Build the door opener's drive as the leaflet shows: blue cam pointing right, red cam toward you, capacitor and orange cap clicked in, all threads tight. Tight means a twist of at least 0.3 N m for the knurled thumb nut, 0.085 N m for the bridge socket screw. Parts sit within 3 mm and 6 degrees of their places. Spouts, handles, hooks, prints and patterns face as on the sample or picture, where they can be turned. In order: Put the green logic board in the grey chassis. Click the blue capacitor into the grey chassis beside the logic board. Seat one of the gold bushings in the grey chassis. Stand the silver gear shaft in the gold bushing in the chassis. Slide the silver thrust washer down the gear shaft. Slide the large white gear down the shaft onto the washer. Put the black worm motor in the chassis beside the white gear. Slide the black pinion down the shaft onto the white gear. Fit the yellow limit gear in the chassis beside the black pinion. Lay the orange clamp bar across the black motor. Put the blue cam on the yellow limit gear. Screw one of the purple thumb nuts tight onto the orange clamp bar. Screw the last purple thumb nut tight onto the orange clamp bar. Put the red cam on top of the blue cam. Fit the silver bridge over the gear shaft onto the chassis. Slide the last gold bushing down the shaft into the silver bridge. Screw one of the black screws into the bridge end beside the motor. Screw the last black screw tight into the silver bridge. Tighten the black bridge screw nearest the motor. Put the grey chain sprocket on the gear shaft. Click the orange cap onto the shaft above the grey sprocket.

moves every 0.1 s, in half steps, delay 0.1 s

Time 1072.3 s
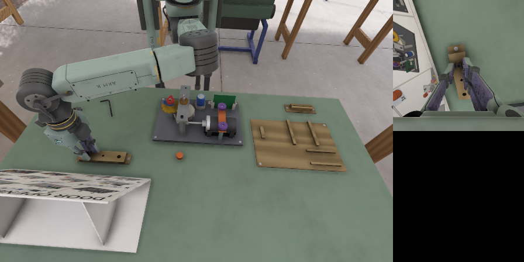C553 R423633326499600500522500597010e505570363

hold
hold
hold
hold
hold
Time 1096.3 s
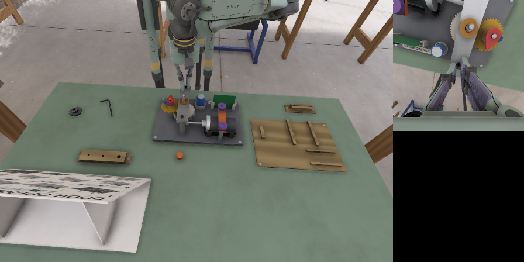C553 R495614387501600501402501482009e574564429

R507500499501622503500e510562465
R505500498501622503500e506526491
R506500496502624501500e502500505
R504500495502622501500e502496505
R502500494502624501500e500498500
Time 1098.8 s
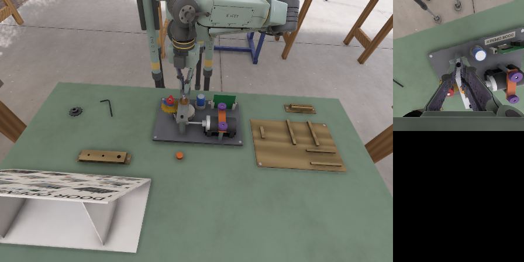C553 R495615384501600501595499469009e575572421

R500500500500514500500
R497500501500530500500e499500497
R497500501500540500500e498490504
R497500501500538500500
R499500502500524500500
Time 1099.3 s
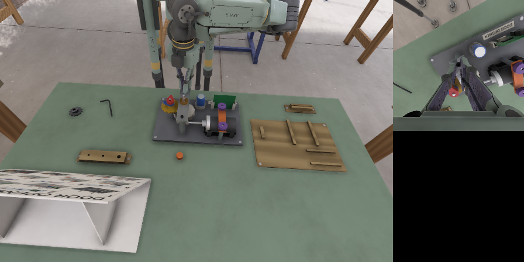C553 R494615384501600500586499449009e574571421

hold
hold
R500500500502516501500e498504495
R499500502502528501500
R499500502500534500500
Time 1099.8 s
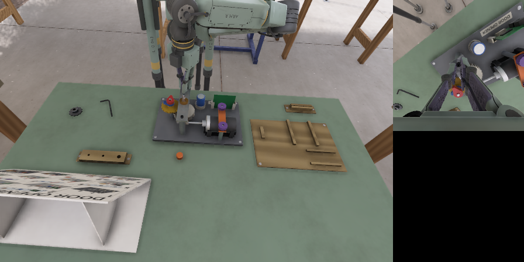C553 R494615384501600501578500438009e574573420

R499500502500534500500
R497500501500534500500
R497500501500532500500
R498500499500520500500
hold
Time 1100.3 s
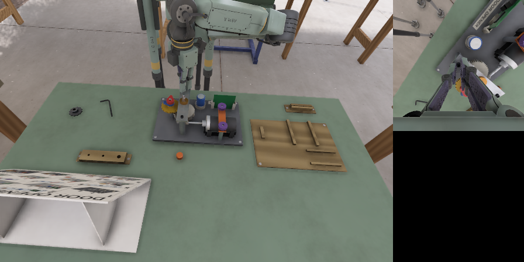C553 R494615385501600500559500419008e574578416

R500500500
hold
R500500500499500502510
hold
hold
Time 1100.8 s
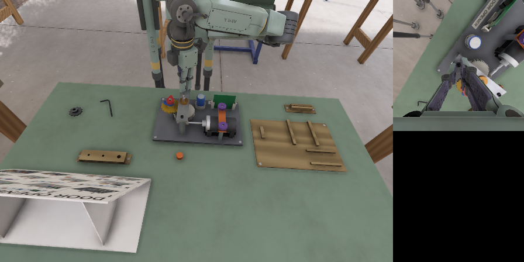C553 R494615385501600500559500419015e574579416

hold
hold
hold
R500488500500488500500
R498476499500474500500
R499472497500456500500e494450521
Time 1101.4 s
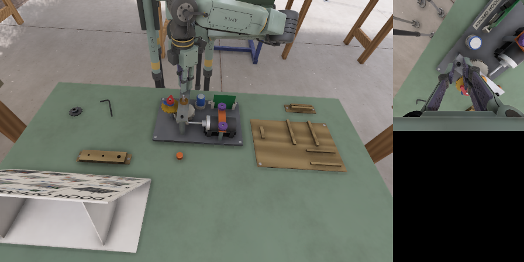C553 R494612385501600500565500424018e574576417

R500474494500442500500e492442529
R502476490500432500500e490442530
R501476487500430500500e487444527
R500480485500432500500e486448524
R499482480500432500500e484446524
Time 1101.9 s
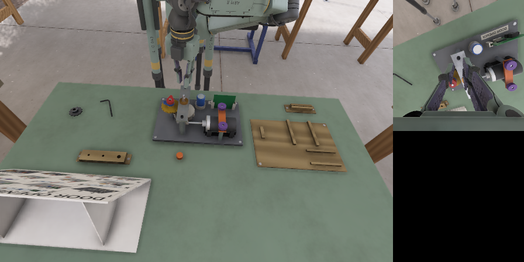C553 R494606382501600501596500472018e572561424

R500484478500430500500e487466510
R500486478500432500500e491488494
R501490477498432499500e498508480
R502490475498430499500e495498485
R500492474500430500500e494500483
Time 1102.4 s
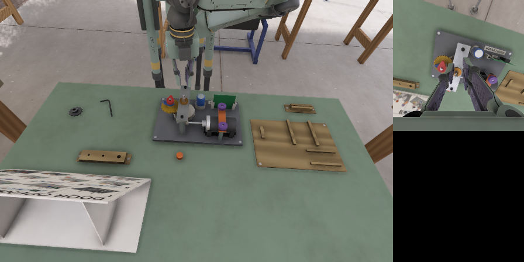C553 R494603376500600501594500533018e569557423

R500494474500430500500e492492488
R500496474498430499500e494502483
R502494475498430499500e492494488
R502496475500432500500e494502483
R501496472500432500500e493496486
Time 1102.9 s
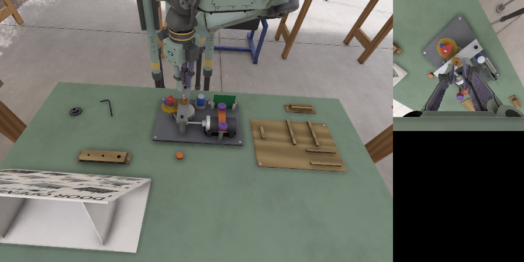C553 R494601370500600501562499578018e568557420

R500498474498432499500e495504481
R500500474499432497500e493498484
R500500474498432499500e495506481
R500500474500430500500e493500484
R500502474500430500500e495508481
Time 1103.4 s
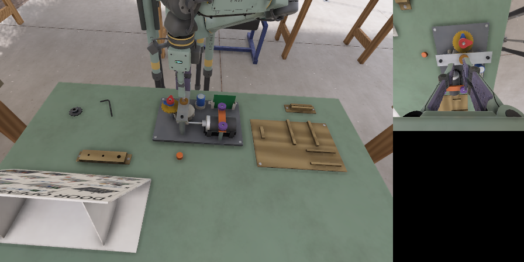C553 R494601363500600501499499600018e566557414

R502504475498432499500e492498488
R500506474498432499500e493500486
R502506475498432499500e493502484
R501510477500430500500e498514480
R501514477500430500500e497512481
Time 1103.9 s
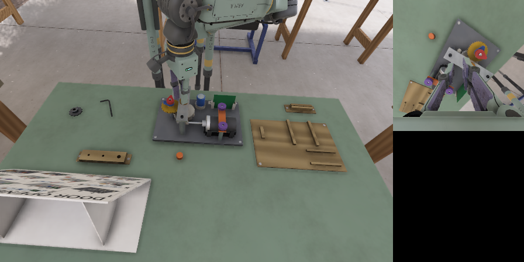C553 R494602357500600500447500584018e564557411

R499518480500432500500e496502490
R500520485499432497500e499512487
R500524489499430497500e501510492
R500526494500432500500
R502526496498450499500e504506502
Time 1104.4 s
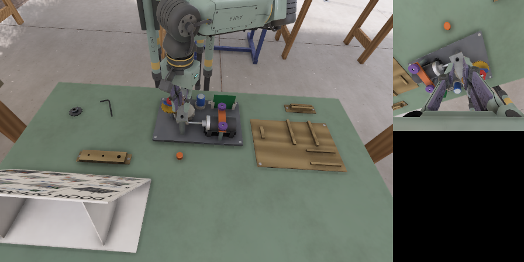C553 R494608352500600501405500533018e564559408

R500524500498468499500e508528490
R500516500500486500500e506526490
Re503510497
R500500500500498500500
hold
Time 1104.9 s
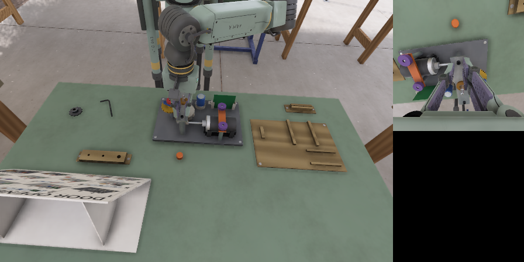C553 R494611352500600501402500518018e565563407

hold
R500506500
R500512500
R500514500499502502500
R500514500
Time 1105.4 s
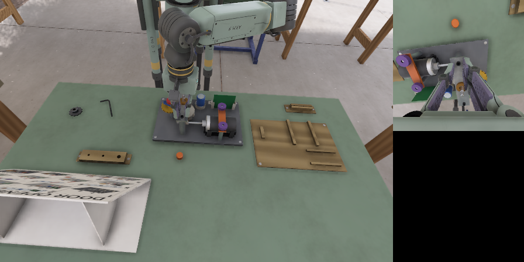C553 R494613352500600500402500518018e565564407

hold
hold
hold
R500500500500500500482
hold
hold
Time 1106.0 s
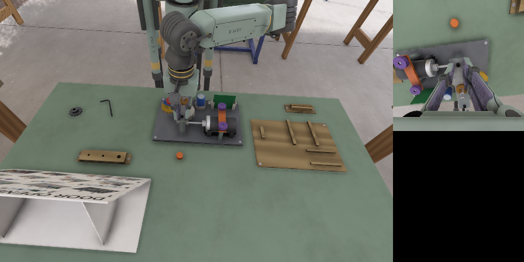C553 R494614352499600500402499518015e565565407

hold
hold
hold
hold
hold
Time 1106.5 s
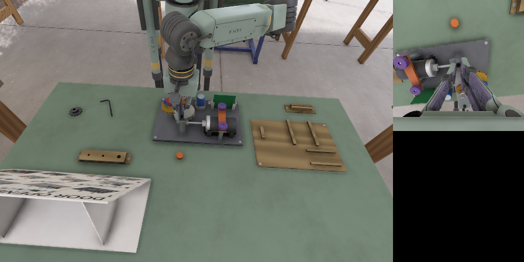C553 R494615352500600500402499518009e565565407

R502500501500548500500
R504500500500596500500
R505500498500618500500e506536485
R503500497500622500500e503518493
R502500496500622500500e500506496
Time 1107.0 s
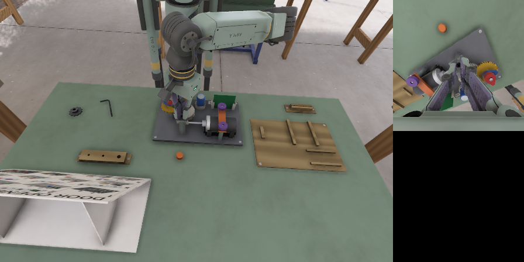C553 R495615352500600500424500565008e566570404

R502500494500622500500e499504497
R500500494500622500500e499502497
R500500494500622500500e499500497
R498500495500620500500e498500495
R496498494500618500500e498500495
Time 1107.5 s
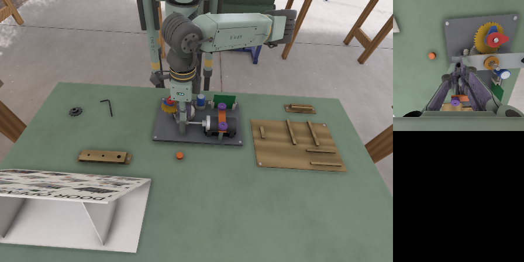C553 R495615350500600500532500595008e566571403

R495498496500606500500
R497498497500590500500e496494498
R497498497502574501500e497488501
R496498498500566500500
R496498498500562500500e499514491
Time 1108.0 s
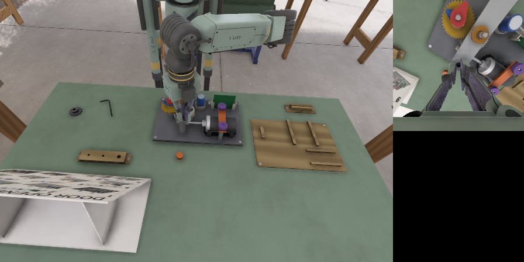C553 R494615349500600500592500540008e565571402

R496498498500560500500e497492501
R496498498500558500500e497486503
R496498498500560500500
R496498500500560500500
R496498500500558500500e500506496
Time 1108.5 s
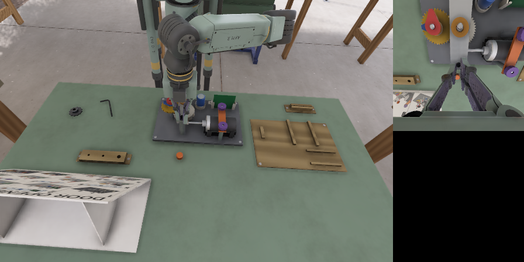C553 R494615349500600500599500487008e565573401

R500500500500500500500e500500500
hold
hold
hold
hold
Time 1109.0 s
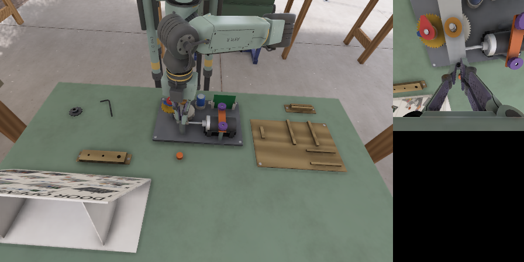C553 R494615349500600500598500482008e565573401

R500500500500502500500
R499500502500510500500
R497500501500518500500e498488504
R497500501500524500500e498474510
R497500501500524500500
R499500502500518500500
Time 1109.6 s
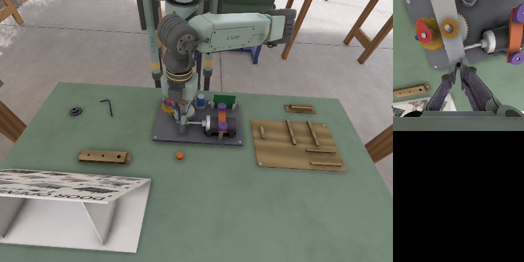C553 R493615349500600500595499469008e565570402

hold
hold
R500500500500502500510
hold
hold
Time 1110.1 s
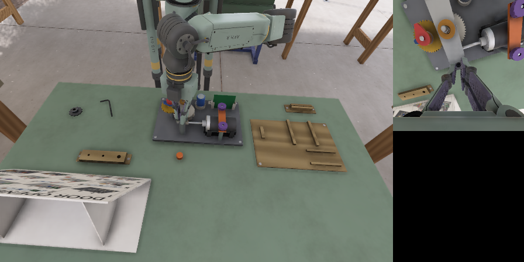C553 R493615349500600500594499465014e565570402

hold
hold
hold
R496478500500498500500
R486456503500496500522
R452452511500496500500
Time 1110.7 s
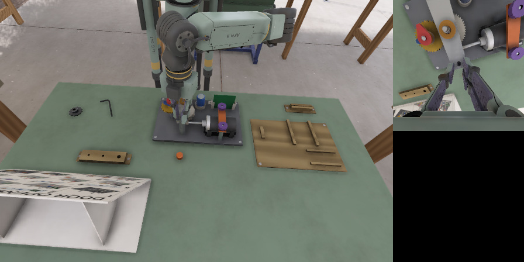C553 R492610350500600500594500466019e564568401

R417464518500494500500e454456464
R389488524500492500500e441458450
R378510528500490500500e435468443
R373524530502490501500e427498425
R374526529502492501500e420510420
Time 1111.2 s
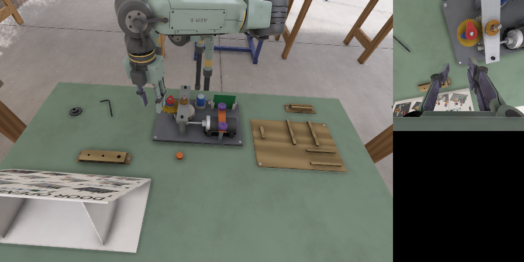C553 R465608356501600500596499473041e548560388

R371528530501492503500e410506424
R371528530499490502500e403516426
R374526529499490502500e396518432
R374526529499492502500e391508445
R374526529499492502500e385508453
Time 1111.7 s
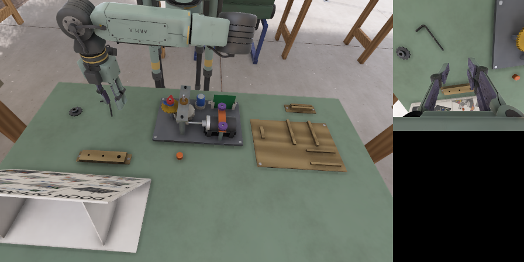C553 R436614363501600501598499480041e528563373

R372526528499490502500e381528454
R372528528499490502500e375530462
R375530527499492502500e377516478
R384534526499492502500
R405540522499492502500
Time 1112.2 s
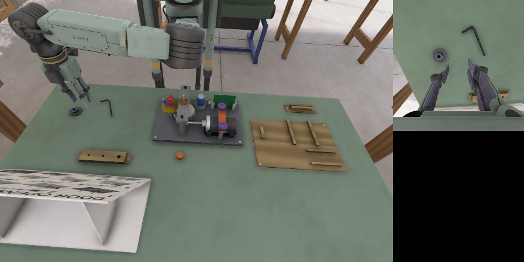C553 R401622372501600501599499488041e490567363

R436544513
R473540502
R494526498499498502500
R501510498
hold
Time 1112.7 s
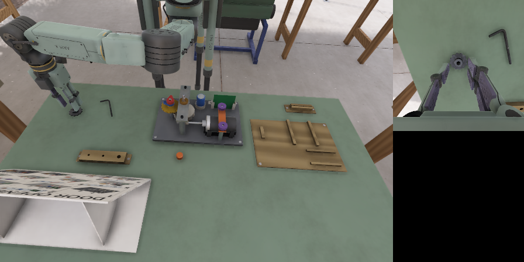C553 R392630374501600500600499491041e482570363

hold
hold
hold
R500514500499500502500
R501530503
R502534501
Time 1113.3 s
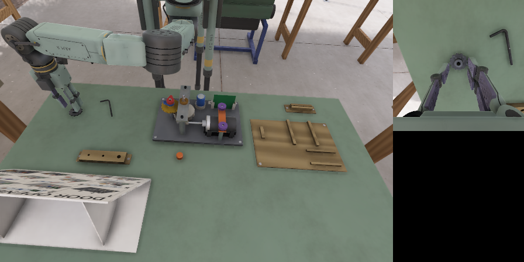C553 R393633374500600500600500491041e482571362

R500526500
R500514500
hold
hold
R500500500500500500469
hold
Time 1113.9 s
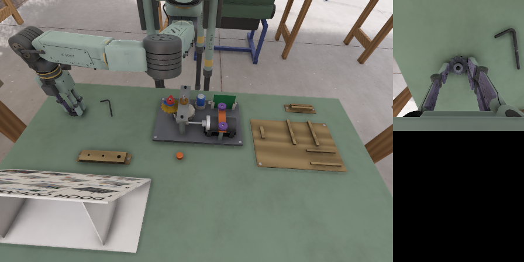C553 R393637374500600500600500491041e482573362

hold
hold
hold
hold
hold
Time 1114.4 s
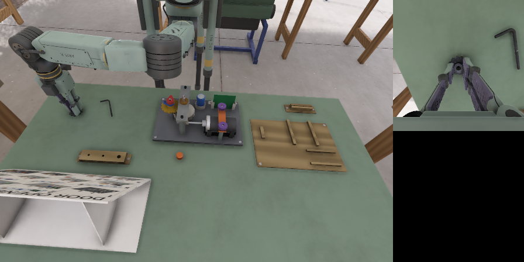C553 R393637374500600500600500491019e482573362

hold
hold
hold
R506478500
R518458499
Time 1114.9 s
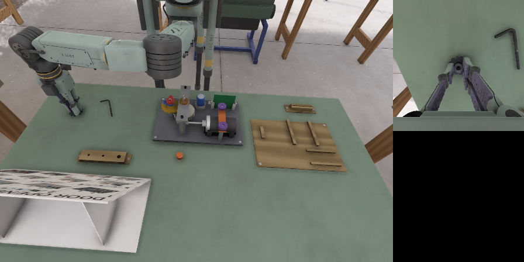C553 R393636374500600500600500491019e483573362

R551444497
R584448495500498500500
R613450494
R621456493503498499500
R628460494503498499500
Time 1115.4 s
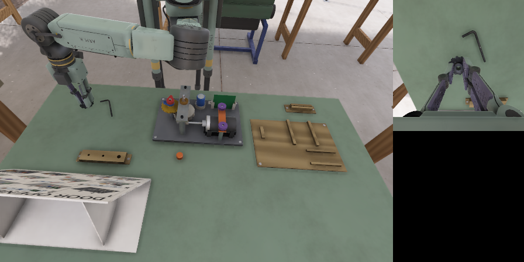C553 R415622373499600500600501492019e506566365

R623462494
R625460495501498498500
R628458494
R628460494501498498500
R629462492501496498500
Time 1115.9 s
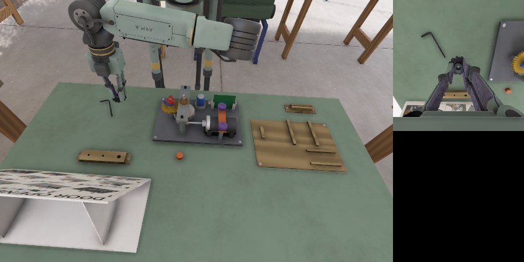C553 R447612371498600500600502494019e537567376

R628460494
R626460493e594488592
R626460493502498496500e587482600
R628462494e579482608
R619472494503498499500e565494600
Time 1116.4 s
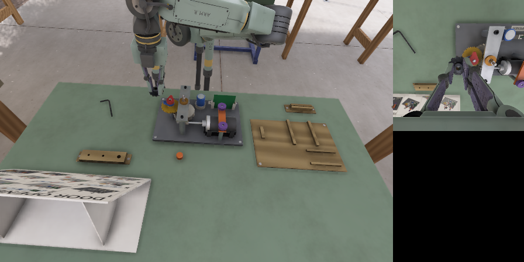C553 R479602369499600500600501496019e561566399

R602486494e551492592
R569508496500498500500e531488571
R533526498e518496540
R509522499e505500513
hold
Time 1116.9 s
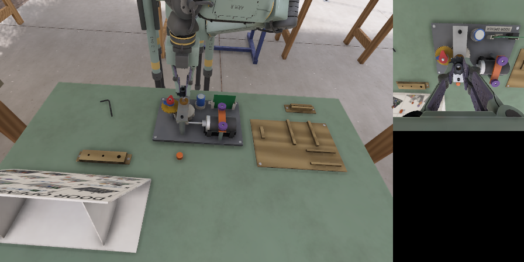C553 R494604368499600500600501497019e569565414

hold
R500500500
hold
R502502501498500499500
R501502503496500498500
R501504503
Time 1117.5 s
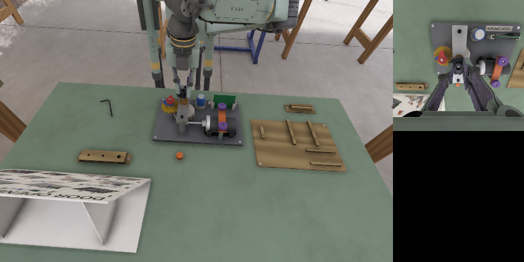C553 R495604368499600499600501497019e570565414

R499508502
R500510500
R500510500
R500510500
R500510500
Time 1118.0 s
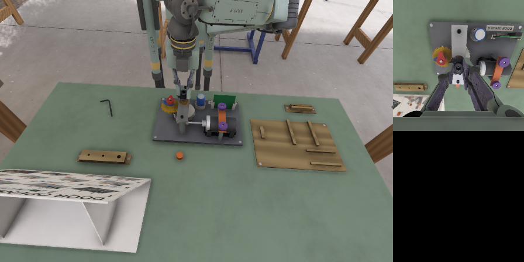C553 R495606368499600498600501497019e570567414

R500512500
R500510500
R500510500
R500510500
R500512500
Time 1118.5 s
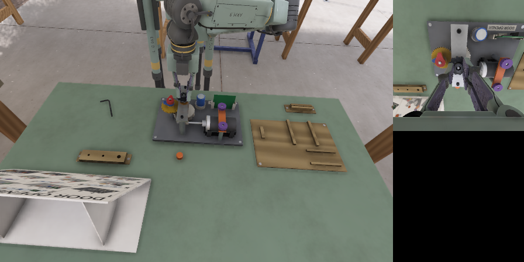C553 R495609368500600498600500497019e571568414

R500510500
R500510500
R500510500
hold
hold
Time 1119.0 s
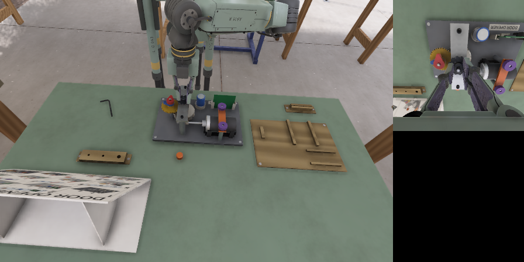C553 R495612368499600498600501497019e571569414

hold
R500502500500500500510
hold
hold
hold
hold
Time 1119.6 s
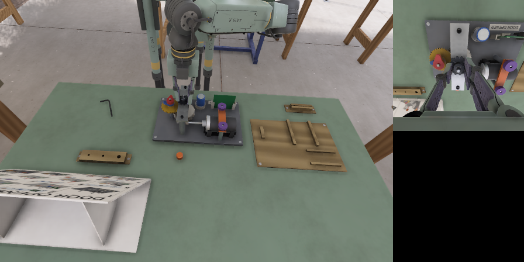C553 R495612368499600498600501497029e571569414

hold
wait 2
R500478500500498500500
R500458496500496500500
R498442473500490500500
R498444445500486500509
